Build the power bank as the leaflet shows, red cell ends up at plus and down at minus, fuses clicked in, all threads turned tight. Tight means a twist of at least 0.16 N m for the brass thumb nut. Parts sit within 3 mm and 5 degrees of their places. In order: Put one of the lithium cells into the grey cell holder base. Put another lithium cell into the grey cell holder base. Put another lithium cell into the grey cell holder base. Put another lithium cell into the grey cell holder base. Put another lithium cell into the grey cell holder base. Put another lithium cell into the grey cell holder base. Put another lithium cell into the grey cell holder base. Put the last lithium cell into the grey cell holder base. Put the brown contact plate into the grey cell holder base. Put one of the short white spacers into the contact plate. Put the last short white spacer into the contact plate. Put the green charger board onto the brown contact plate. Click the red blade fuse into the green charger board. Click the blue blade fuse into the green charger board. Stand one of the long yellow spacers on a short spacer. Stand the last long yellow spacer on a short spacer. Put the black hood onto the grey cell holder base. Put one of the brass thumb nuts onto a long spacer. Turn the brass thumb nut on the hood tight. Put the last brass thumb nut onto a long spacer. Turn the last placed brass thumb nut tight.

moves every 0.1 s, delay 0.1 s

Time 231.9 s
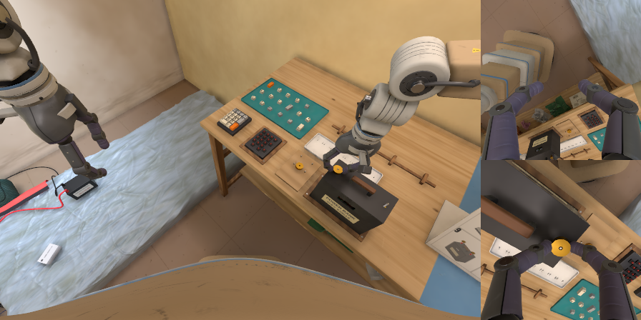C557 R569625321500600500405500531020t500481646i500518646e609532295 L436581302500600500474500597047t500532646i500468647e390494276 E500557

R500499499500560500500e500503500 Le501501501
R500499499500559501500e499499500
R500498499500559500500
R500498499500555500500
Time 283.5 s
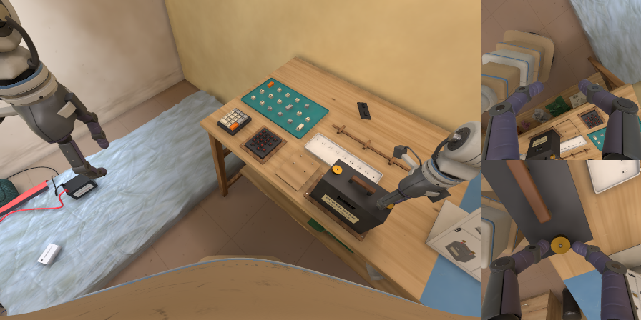C557 R595624295500600500591500542030t500476646i500523646e634529270 L436580302500600500474500597047t500532646i500468647e390494276 E500557

R499501500501465500500
R499500498500487500500
hold
hold
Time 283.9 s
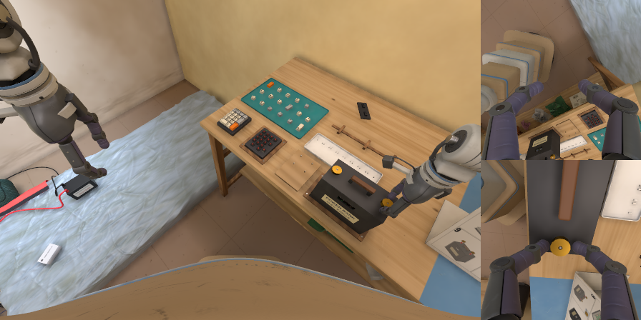C557 R595625296500600500565500576030t500476646i500523646e633529270 L436580302500600500474500597047t500532646i500468647e390494276 E500557

R499498499500503500500t500504500i500495500
R499498499500505500500
R499498499500510500500t500504500
R499499499500516500500t500499500i500499500
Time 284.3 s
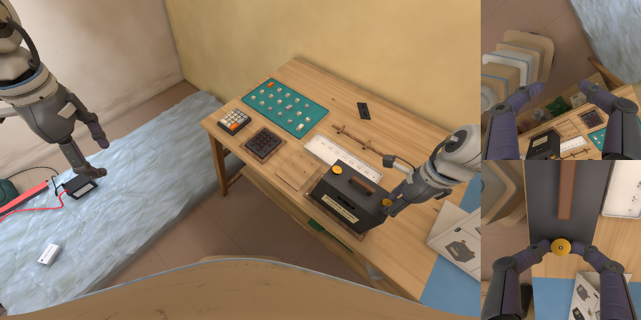C557 R595625296500600500569500572024t500479646i500520647e633529270 L436580302500600500474500597047t500532646i500468647e390494276 E500557

R500499499500532500500t500504499i500493498
R500499499500548500500t500509497i500487495
R500499498500556500500t500512496i500483493e498499502
R499498498500557500500
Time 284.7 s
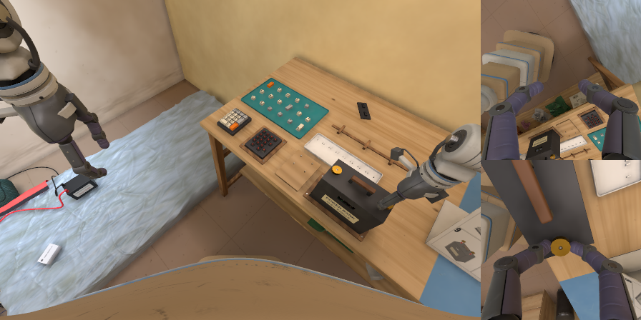C557 R595625296500600500596500528020t500481646i500518646e634530270 L436580302500600500474500597047t500532646i500468647e390494276 E500557

R499498499500558500500t500512496i500484494
R499498499500558500500
R499498499500558500500
R499498498500558499500t500511496e500498502
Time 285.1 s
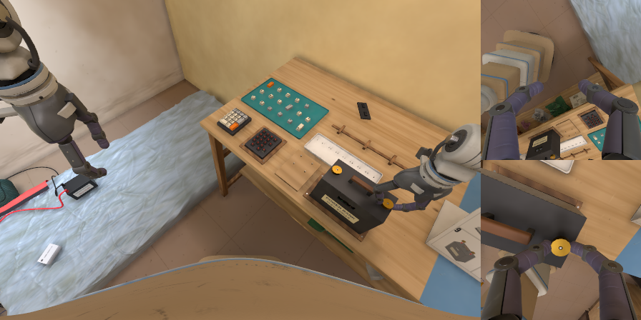C557 R595625295499600500586500449020t500481646i500518646e634530270 L436580302500600500474500597047t500532646i500468647e390494276 E500557

R499498499500558499500
R499498499500558500500
R499498499501557500500
R499498498501557500500
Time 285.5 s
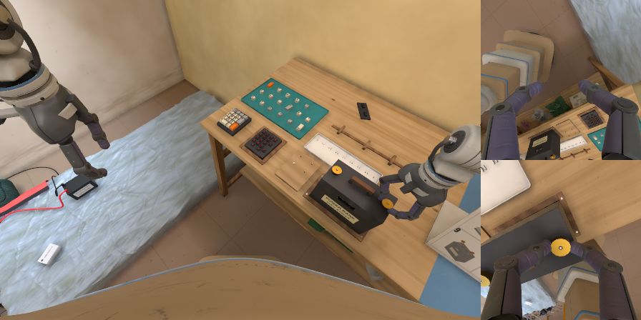C557 R595625295500600500519500402020t500481646i500518646e634531270 L436581302500600500474500597047t500532646i500468647e390494276 E500557

R499498499500557500500e500499501
R499499499500558500500
R499498499500557500500
R500498499500557500500
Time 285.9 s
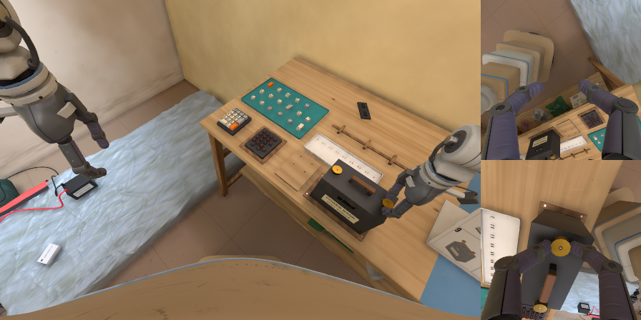C557 R595625295500600500441500419019t500481646i500517646e634531270 L436580302500600500474500597047t500532646i500468647e390494276 E500557

R500499499500558500500e499499502
R499498499500558500500
R499498499500557500500
R500499499500554501500
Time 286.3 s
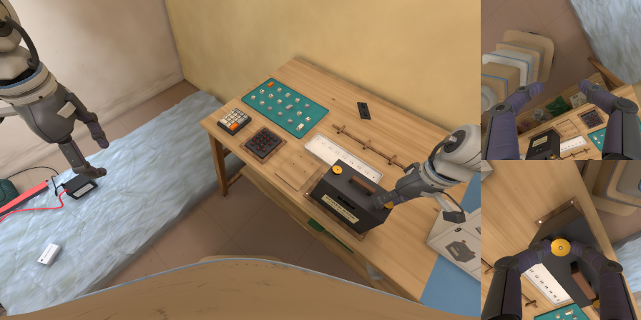C557 R595625296500600500401500489020t500481646i500517646e634531270 L436580302500600500474500597047t500532646i500468647e390494276 E500557

R500498499500535501500
R499498499500514500500
hold
hold
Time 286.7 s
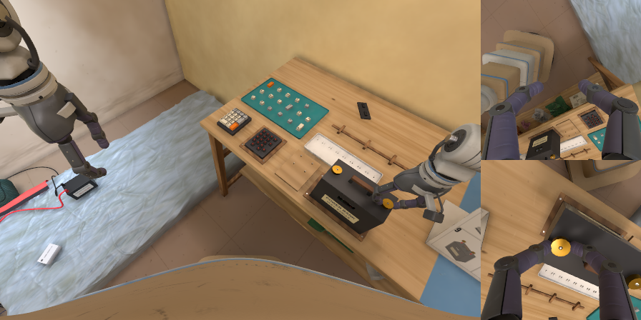C557 R595625296500600500405500530020t500481646i500518646e634532269 L436580302500600500474500597047t500532646i500468647e390494276 E500557

Rt500509497i500488496
R499497498500496500500t500503499i500496499
R499496498500476500500t500499500i500501500e498495502
R500495498500454500500t500497500i500503500e499493501
R500494499500444500500t500497500i500503500
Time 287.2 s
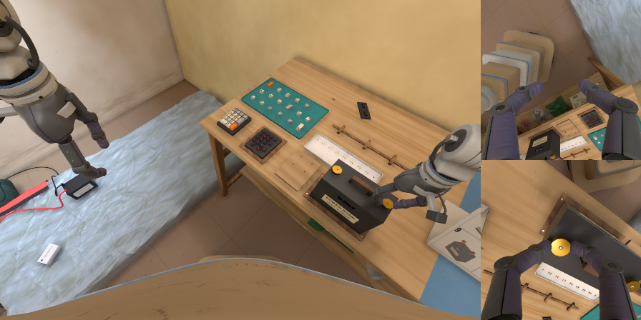C557 R594625295500600500401500516022t500480646i500519646e634531269 L436580302500600500474500597047t500532646i500468647e390494276 E500557

R500494499500441500500
R499496499500442500500
R499497499501440500500t500499500i500501500
R499498498500440500500i500501500e500497501
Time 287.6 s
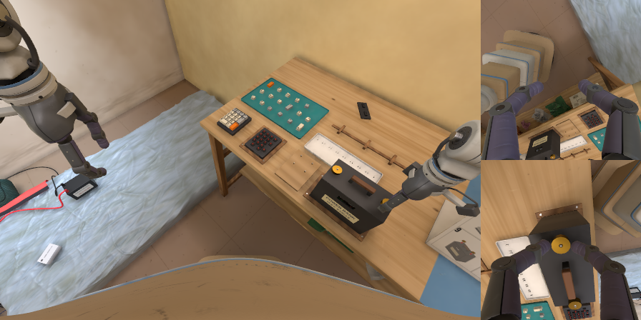C557 R595623296500600500421500439028t500477646i500522646e634530269 L436580302500600500474500597047t500532646i500468647e390494276 E500557

R500499498500441499500t500499500i500501500
R500499499500442499500i500501500
R500499499500440500500
R500498500500441500500e500496501
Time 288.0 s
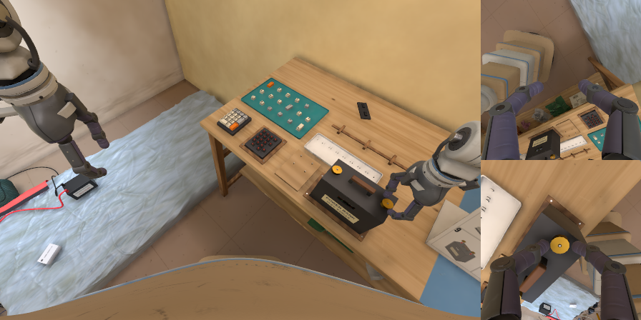C557 R595623295500600500495500400030t500476646i500523647e634530269 L436580302500600500474500597047t500532646i500468647e390494276 E500557

R500498499500441500500
R499498499501441500500
R499499499500441500500
R500499499500442500500
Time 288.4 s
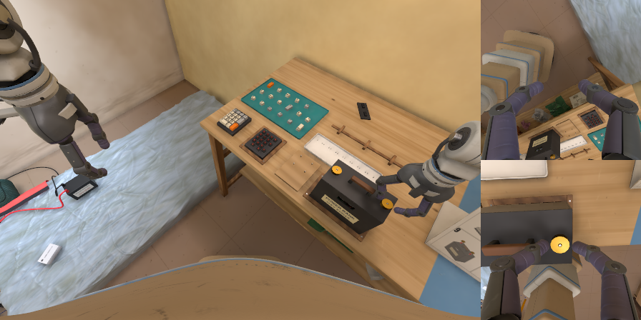C557 R595623295500600500573500431030t500476646i500523647e634530269 L436581302500600500474500597047t500532646i500468647e390494276 E500557

R500499499500442500500e498497502
R500500499500440500500
R499502499500441500500
R499503499500441500500
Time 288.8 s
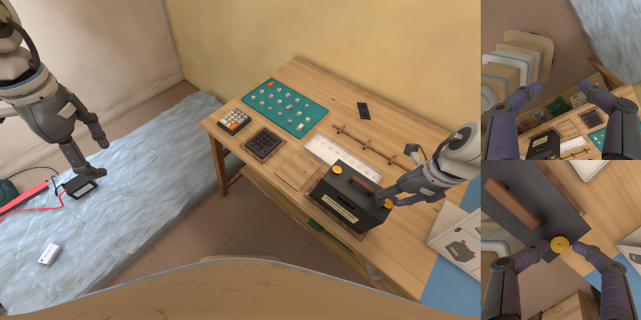C557 R595623295500600500600500510030t500476646i500523647e634529269 L436580302500600500474500597047t500532646i500468647e390494276 E500557

R499503499501444500500e499499502
R499502499500464500500
R499500499500486500500
hold
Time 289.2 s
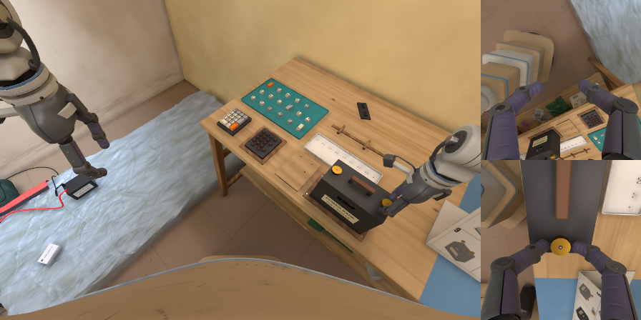C557 R595625296500600500569500573030t500476646i500523647e633529270 L436581302500600500474500597047t500532646i500468647e390494276 E500557

R500498499
Rt500505500i500495500
R500498499500502500500
R499498499500505500500t500505500i500495500
